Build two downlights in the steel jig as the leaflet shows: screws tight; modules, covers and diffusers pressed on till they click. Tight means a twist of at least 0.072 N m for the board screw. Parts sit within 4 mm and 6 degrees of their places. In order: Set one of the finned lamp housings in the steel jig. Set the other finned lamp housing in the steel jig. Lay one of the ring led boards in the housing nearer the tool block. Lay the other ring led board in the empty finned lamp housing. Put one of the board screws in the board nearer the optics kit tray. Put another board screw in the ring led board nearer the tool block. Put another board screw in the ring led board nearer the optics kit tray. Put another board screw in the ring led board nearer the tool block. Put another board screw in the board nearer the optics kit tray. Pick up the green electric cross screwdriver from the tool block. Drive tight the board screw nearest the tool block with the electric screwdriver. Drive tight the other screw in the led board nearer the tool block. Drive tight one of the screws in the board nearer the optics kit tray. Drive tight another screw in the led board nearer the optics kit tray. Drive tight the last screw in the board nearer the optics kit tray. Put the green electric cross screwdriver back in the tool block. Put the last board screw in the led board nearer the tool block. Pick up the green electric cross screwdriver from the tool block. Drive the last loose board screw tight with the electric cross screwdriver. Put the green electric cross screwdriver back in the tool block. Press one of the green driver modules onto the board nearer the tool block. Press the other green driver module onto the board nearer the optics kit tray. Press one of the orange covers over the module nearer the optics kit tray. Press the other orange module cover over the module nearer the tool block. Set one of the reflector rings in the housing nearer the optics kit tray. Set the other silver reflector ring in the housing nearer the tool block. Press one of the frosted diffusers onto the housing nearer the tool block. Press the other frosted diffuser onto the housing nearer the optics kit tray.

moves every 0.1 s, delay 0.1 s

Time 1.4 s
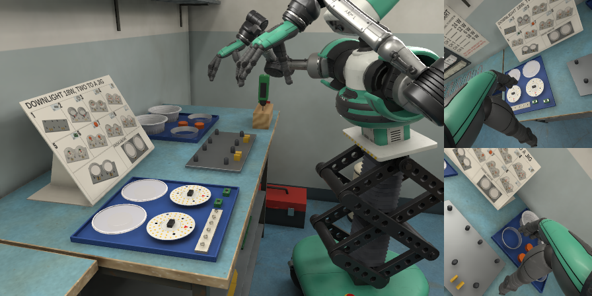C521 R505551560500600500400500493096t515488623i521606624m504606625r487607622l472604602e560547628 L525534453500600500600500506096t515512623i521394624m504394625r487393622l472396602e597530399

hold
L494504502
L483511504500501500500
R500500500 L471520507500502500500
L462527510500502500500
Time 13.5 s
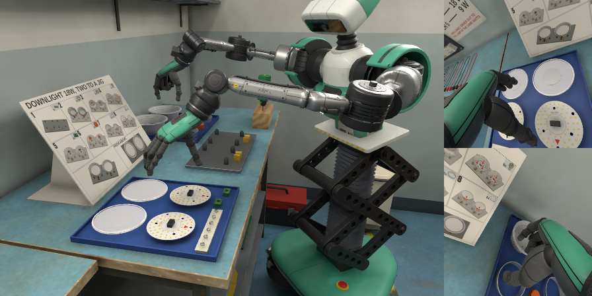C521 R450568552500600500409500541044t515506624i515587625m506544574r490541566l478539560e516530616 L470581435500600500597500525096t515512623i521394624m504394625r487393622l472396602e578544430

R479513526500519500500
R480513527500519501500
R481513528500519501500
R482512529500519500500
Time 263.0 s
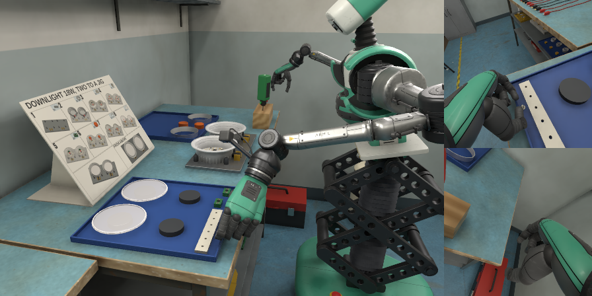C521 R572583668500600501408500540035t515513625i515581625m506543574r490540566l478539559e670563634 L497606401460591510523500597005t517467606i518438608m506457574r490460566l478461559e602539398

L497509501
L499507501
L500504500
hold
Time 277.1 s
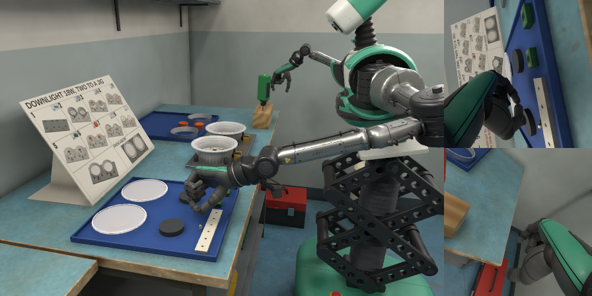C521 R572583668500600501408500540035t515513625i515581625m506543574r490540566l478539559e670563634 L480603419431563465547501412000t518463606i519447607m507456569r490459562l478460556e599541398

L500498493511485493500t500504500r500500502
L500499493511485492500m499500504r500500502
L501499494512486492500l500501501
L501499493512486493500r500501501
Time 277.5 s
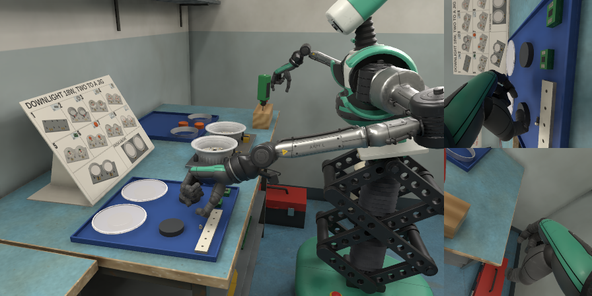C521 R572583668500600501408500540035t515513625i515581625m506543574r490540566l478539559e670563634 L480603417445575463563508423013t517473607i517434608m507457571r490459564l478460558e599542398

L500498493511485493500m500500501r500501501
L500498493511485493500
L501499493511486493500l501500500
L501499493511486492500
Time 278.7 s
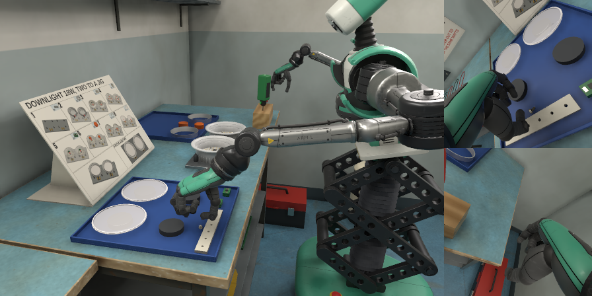C521 R572583668500600501408500540035t515513625i515581625m506543574r490540566l478539559e670564634 L483603409492599489598506482013t517473607i517433608m506457574r490460566l479461559e593542398

L500502496506492496500
L501502497503496498500
L501501499501498499500
hold
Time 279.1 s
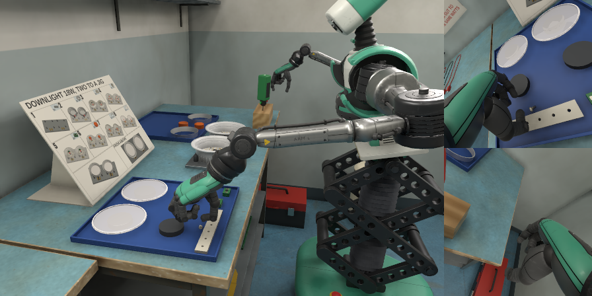C521 R572583668500600501408500540035t515513625i515581625m506543574r490540566l478539559e670564634 L484604407500600500600500496013t517473607i517433608m506457574r490460566l479461559e591542399

L500500500500500500500
hold
hold
L502501502500496500500t500497500i500503500
L504503503500492500500t500495500i500505500
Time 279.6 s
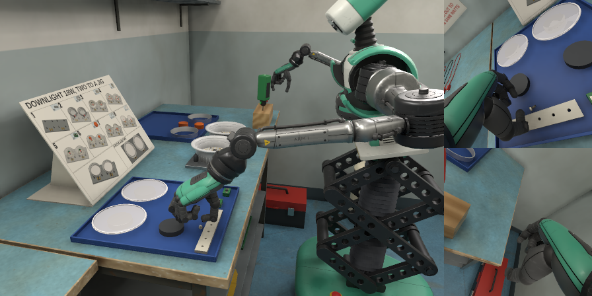C521 R572583668500600501408500540035t515513625i515581625m506543574r490540566l478539559e670564634 L484604407500600500600500497013t517473607i517433608m506457574r490460566l479461559e591542399

L504504504500490500500i500505500
L504505504500490500500i500504500
L504505504500491500500t500498500
L503505503500493500500t500501499i500503499m500500499
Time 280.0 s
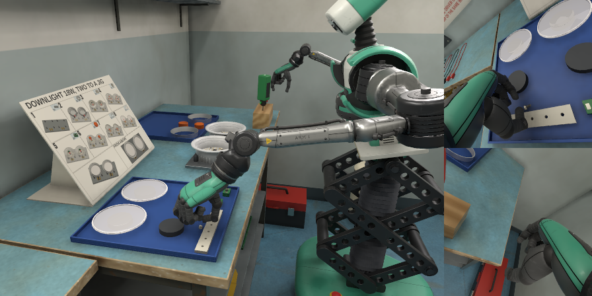C521 R572583668500600501408500540035t515513625i515581625m506543574r490540566l478539559e670564634 L485606408500600500599500511006t517468607i518438608m506457574r490460566l479461559e592542398

L502507501t501500499m500500497r500499498l500500498
L501508501t500501499i500501499m500499500r500500501l500500501
L500505500t500499500i500499500m500500501r500500501l500500501
hold
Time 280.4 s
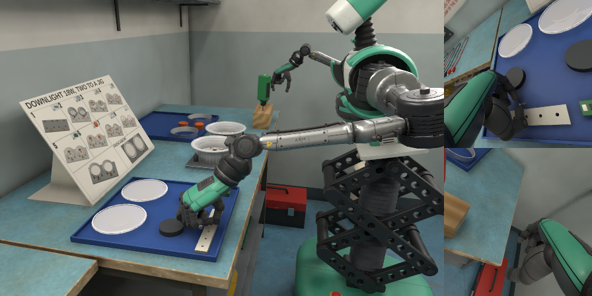C521 R572583668500600501408500540035t515513625i515581625m506543574r490540566l478539559e670564634 L486609409500600500599500516005t518468606i518440608m506457572r490459565l479461558e592542398

L500500500m500500501
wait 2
L499500500500503500500
L499500500500508500500
L498499500500512500500
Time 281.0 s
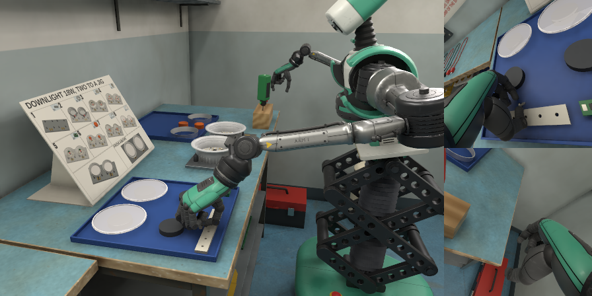C521 R572583668500600501408500540035t515513625i515581625m506543574r490540566l478539559e670564634 L486609409500600500599500514005t517467606i518439608m506457574r490460566l478461560e592542398

L497500500500515500500
L496500500500518500500
L496501500500519500500
L496501501500519500500
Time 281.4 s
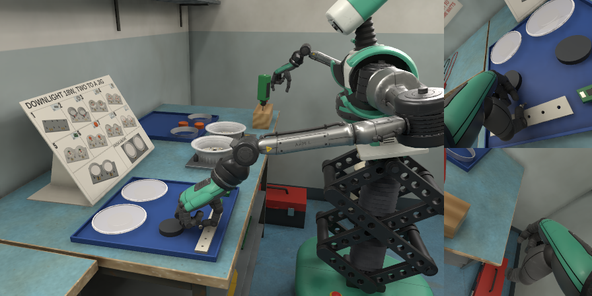C521 R573583668500600501408500540035t515513625i515581625m506543574r490540566l478539559e670564634 L485609409500600500600500494004t517467606i518440607m506457574r490460566l478461560e591542399

L496502501500519499500
L496502501500520499500i499498501
L497502502500520499500
L497502502500519499500
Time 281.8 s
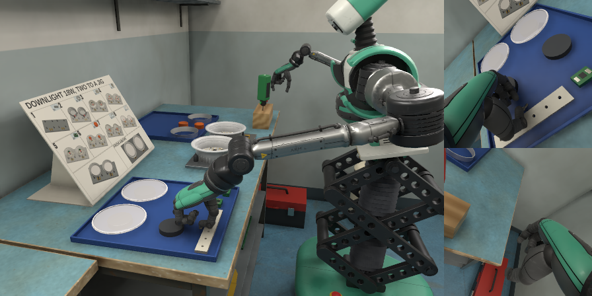C521 R573583668500600501408500540035t515513625i515581625m506543574r490540566l478539559e670564634 L483609409500600499594500466004t517467606i518440607m506457574r490460566l478461560e587542399

L497502502501519499500
L497502502501520499500
L497501502500520500500i500499501
L498501503500519500500
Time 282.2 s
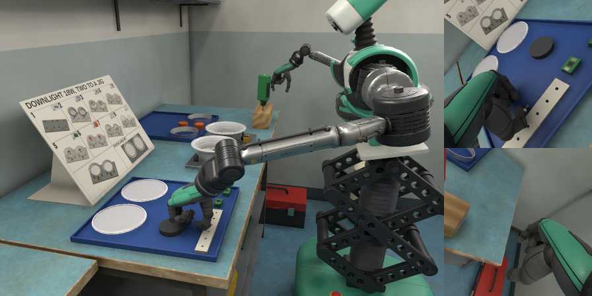C521 R572583668500600501408500540035t515513625i515581625m506543574r490540566l478539559e670564634 L482609410500600500583500445005t517467606i518439608m506457574r490460566l478461560e581542401

L498500503500519499500
L498500503500519499500i500501499
L498500503500519500500
L498499503500519500500
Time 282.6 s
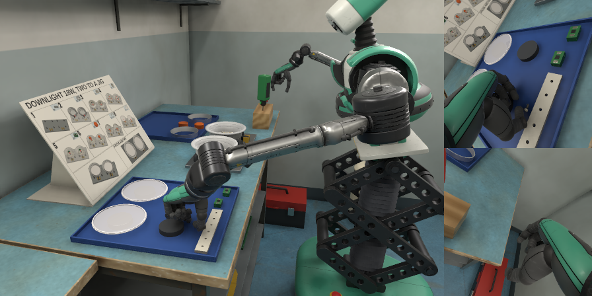C521 R572583668500600501408500540035t515513625i515581625m506543574r490540566l478539559e670564634 L481609411500600500562500421005t517467606i518438608m506457574r490460566l478461560e573542404

L498499503500519500500e478498511
L499500503500518500500
L499499502500517500500
L500500502500515499500
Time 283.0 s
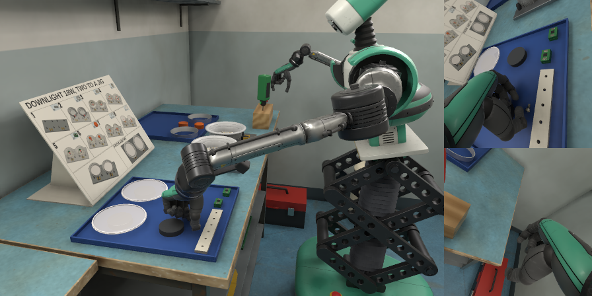C521 R572583668500600501408500540035t515513625i515581625m506543574r490540566l478539559e670564634 L480609413499600500538500408005t517467606i518439608m506457574r490460566l478461560e565542408

L499500502500512500500
L499500502500509500500
L500500501500506500500
hold
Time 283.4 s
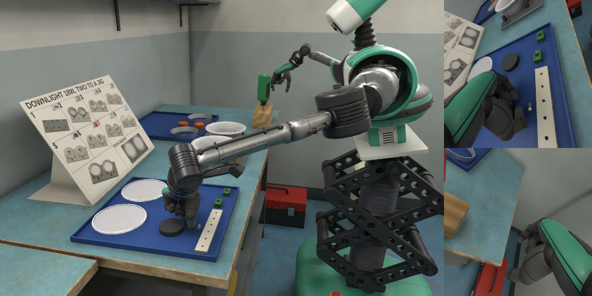C521 R572583668500600501408500540035t515513625i515581625m506543574r490540566l478539559e670564634 L480609413499600500522500402005t517467606i518439608m506457574r490460566l478461560e558543412

hold
hold
L502496500500502500500t500504500i499496500
L503492499500505500500
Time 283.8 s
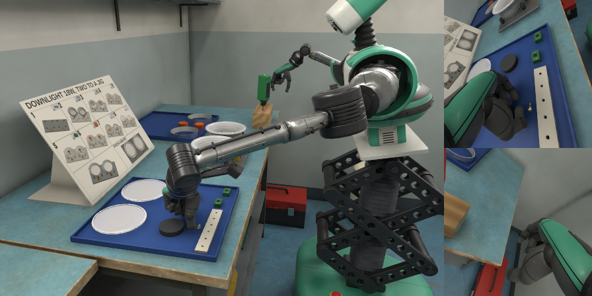C521 R572583668500600501408500540035t515513625i515581625m506543574r490540566l478539559e670564634 L480609414500600500518500402005t517467606i518439608m506457574r490460566l478461560e558543413

L505493497500509500500
L507497497500512499500
L508501497500513499500
L507501497500512500500
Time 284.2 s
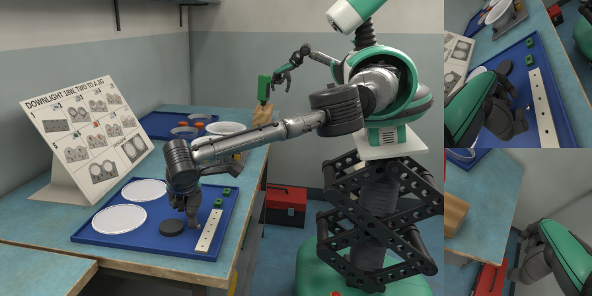C521 R572583668500600501408500540035t515513625i515581625m506543574r490540566l478539559e670564634 L482607413500600500504500400010t517471606i517435608m506457574r490460566l478461560e556543414

L505503497500509500500
L504505499500507500500
L503507499
L501508500
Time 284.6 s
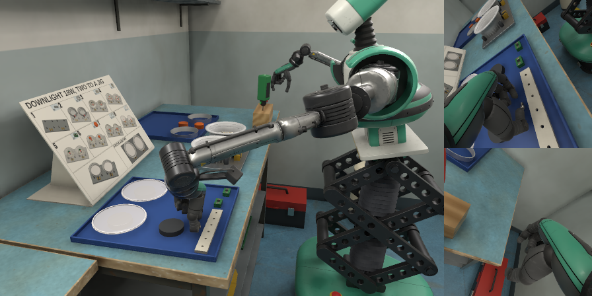C521 R572583668500600501408500540035t515513625i515581625m506543574r490540566l478539559e670564634 L485609412500600500491500400011t517471606i517435608m506457574r490460566l478461560e554544416

hold
L500502500
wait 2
Lt500498500i500503500
Lt500495500i501505500
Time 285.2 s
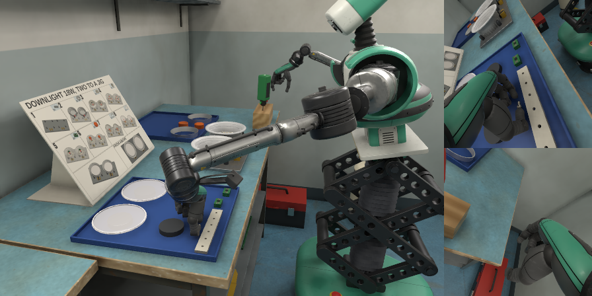C521 R572583668500600501408500540035t515513625i515581625m506543574r490540566l478539559e670564634 L485611412500600500491500400011t517471606i517435608m506457574r490460566l478461560e553545416

hold
Li501505500
Li500505500
Lt500499500i500505500
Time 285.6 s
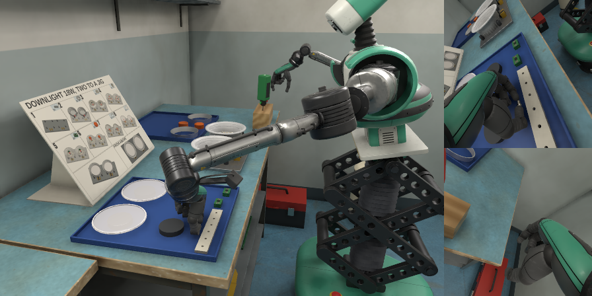C521 R572583668500600501408500540035t515513625i515581625m506543574r490540566l478539559e670564634 L485611412500600500491500400003t517466606i518440608m506457574r490460566l478461560e553545416

Lt500498500i500503500
Lt500500499i500502498m500500499r500500499l500500499
Lm500500497r500500497l501500497
Lt501498499i501504498
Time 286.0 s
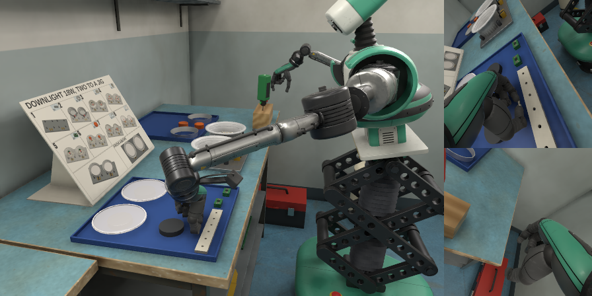C521 R572583668500600501408500540035t515513625i515581625m506543574r490540566l478539559e670564634 L485610412500600500491500400002t517467606i518442608m506457574r490460566l478461560e553544416

Lm500500497r500500497
Li500503499m500500497r500500497l500499498
hold
hold
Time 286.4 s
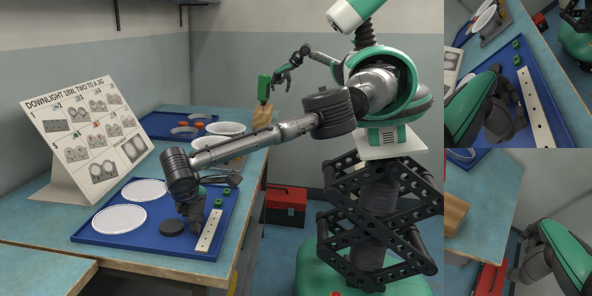C521 R572583668500600501408500540035t515513625i515581625m506543574r490540566l478539559e670564634 L485610412500600500491500400002t518467606i518443608m506456570r490460562l479460556e553544416

L500500503500502500500
L499500507500503500500
L499500510500504500500
L499499510500504500500
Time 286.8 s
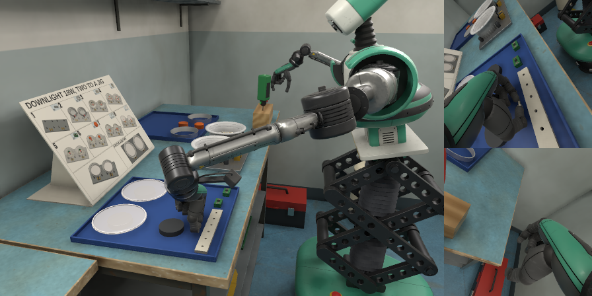C521 R572583668500600501408500540035t515513625i515581625m506543574r490540566l478539559e670564634 L484610413500600500488500401002t518467606i518443608m506457569r490460561l479460556e553544416

L499499509500505500500e495496504
L498499509500505500500
L498499509500505500500
L498501509500506500500
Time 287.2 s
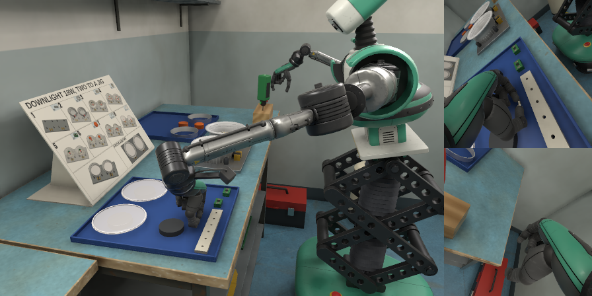C521 R572583668500600501408500540035t515513625i515581625m506543574r490540566l478539559e670563634 L484610417500600500481500402002t518467607i518443608m506457569r490460561l479460556e552543418

L497500508500507500500
L496499508500508500500
L495499509500509500500
L496500508500509499500
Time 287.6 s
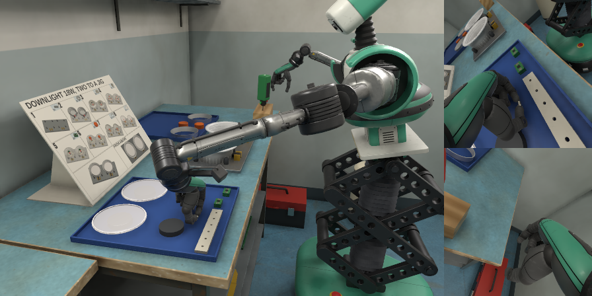C521 R572583668500600501408500540035t515513625i515581625m506543574r490540566l478539559e670563634 L482610421499600500471500404002t518467607i518443608m506457569r490460561l479460556e549544421

L496501507500508499500
L497501506500506500500
L498500504500504500500
hold
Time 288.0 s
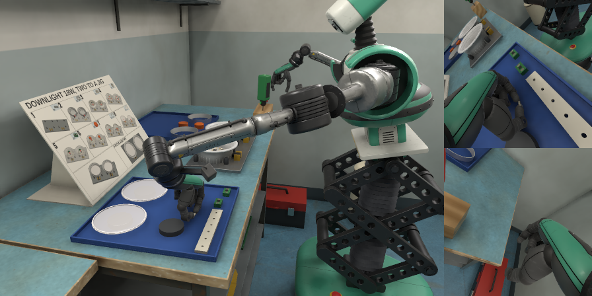C521 R572583668500600501408500540035t515513625i515581625m506543574r490540566l478539559e670563634 L481610424500600500461500408002t518467607i518443608m506457569r490460561l479460556e544545426

hold
hold
Lt499499499i500502499
Lt500501500i500501500
Li500499500
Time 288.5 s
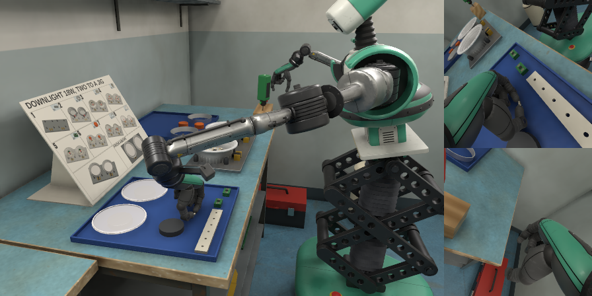C521 R572583668500600501408500540035t515513625i515581625m506543574r490540566l478539559e670563634 L481610424500600500460500408002t518467607i518443608m506457569r490460561l479460556e543546427

Lt501502500i500498500
Lt500503500i499497500
Lt500505501i499493500m500500501r500500501l500500501
Lt499504500m500500502r500500502l500500502
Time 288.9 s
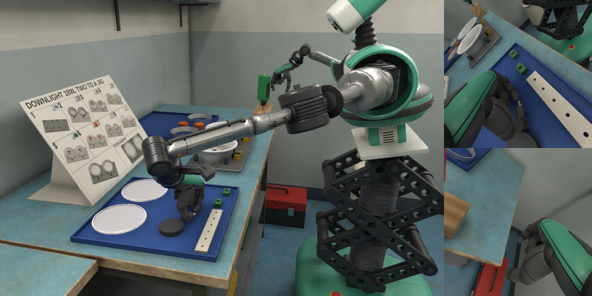C521 R572583668500600501408500540035t515513625i515581625m506543574r490540566l478539559e670563634 L481610424500600500460500408005t518469606i518441608m506457569r490460561l479460556e543546427

Ll500501503
Lm500500504r500500502
Lr500500502
Lm500500503r500500502l501500501
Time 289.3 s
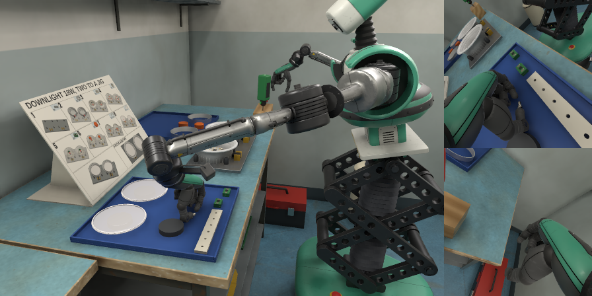C521 R572583668500600501408500540035t515513625i515581625m506543574r490540566l478539559e670563634 L481610424500600500461500408010t518471606i517435608m506457571r490460563l478460558e543546427

Lt499502501r500500502
Li500500499
Lt498503501
hold
hold
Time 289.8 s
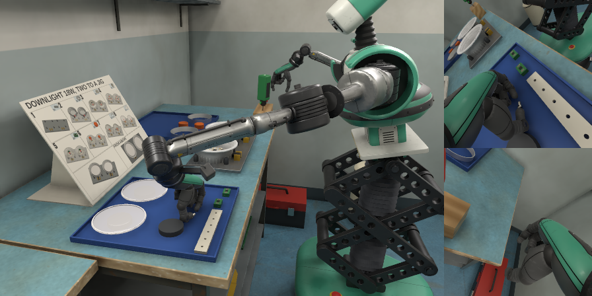C521 R572583668500600501408500540035t515513625i515581625m506543574r490540566l478539559e670563634 L481610424500600500461500408010t518471606i517435608m506457574r490460566l479461559e543546427

L500498500
L500496500
L500494500
L500492500t500501500
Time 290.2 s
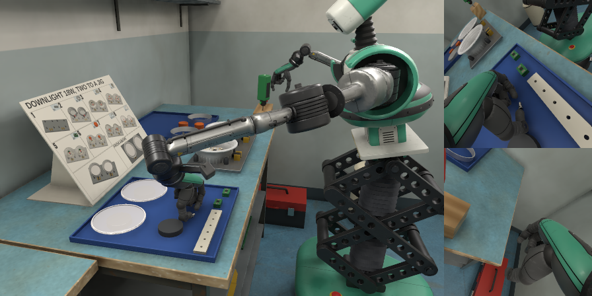C521 R572583668500600501408500540035t515513625i515581625m506543574r490540566l478539559e670563634 L481609424500600500461500408012t516473607i517435607m506457574r490460566l479461559e544545427

L500493500t501499500
L501496500
hold
hold
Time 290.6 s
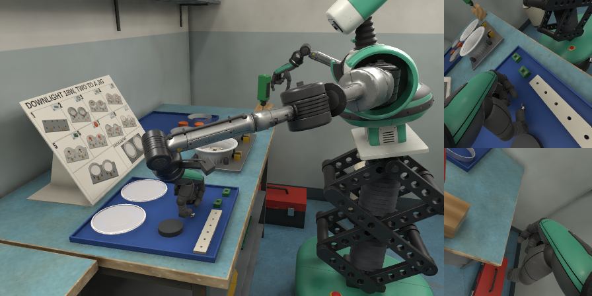C521 R572583668500600501408500540035t515513625i515581625m506543574r490540566l478539559e670563634 L481607424500600500460500408012t517473607i517435607m506457574r490460566l479461559e544544426

hold
L499497500500496499500t500498499
L499494499500491499500t500497499i500502500m500500499r500500499l500500499
L499495498501487498500m500499500r500499500l500500501
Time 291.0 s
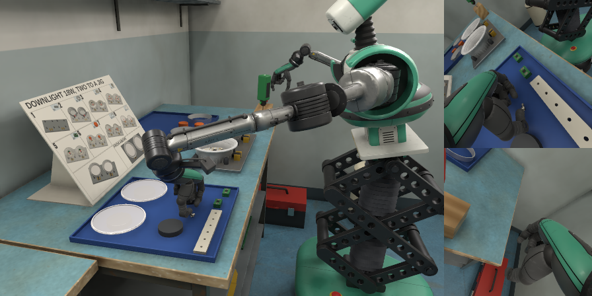C521 R572583668500600501408500540035t515513625i515581625m506543574r490540566l478539559e670563634 L481607424501600500464500407011t517472606i517435607m506457574r490460566l479461559e544544426

L500498497501484497500t500499500i500501500r500499500l500500501
L499500497501482497500t500499499i500502499m500500498r500500498l500500499
L499500498501481497500t500501500i500501500m500500501r500501500l500501500
L499499498501481497500t500499500i500502500m500500499r500500499l500500499
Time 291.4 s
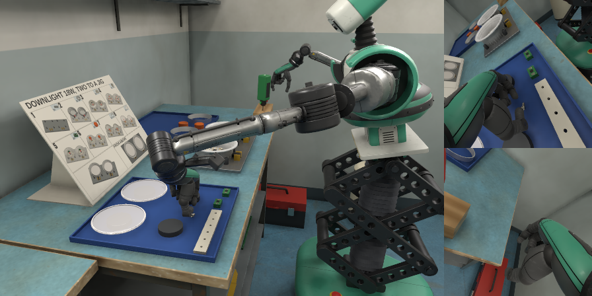C521 R572583668500600501408500540035t515513625i515581625m506543574r490540566l478539559e670563634 L480606423505600502487503401008t517470606i518437607m506456573r490460565l479461559e547543422

L499500498501481497500t500499501i500500501m500500502r500500501l500500501
L499500497501481498500t500498500i500501500m499500500l500499500e513494486
L499500498501481498500t500499500m500500501r500500501l500500501
L499499498501481497500
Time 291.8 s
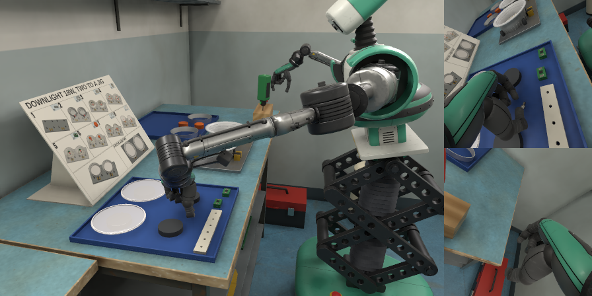C521 R572583668500600501408500540035t515513625i515581625m506543574r490540566l478539559e670563634 L480606422508600505515504401007t517469606i518437608m506456574r490460565l478461559e553542417

L499499498502482497500
L499500497502482497500
L499500497501481497500
L499500498501481498500
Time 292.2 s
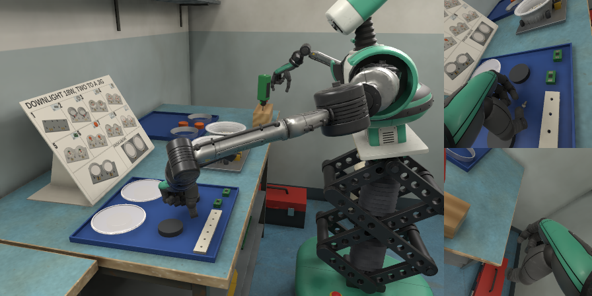C521 R572583668500600501408500540035t515513625i515581625m506543574r490540566l478539559e670564634 L480606421511599510541505409006t517468606i518438608m506456574r490460566l478461560e558542412

L499500498501481498500
L499499497501481497500
L499499497501482497500
L499499498501482497500
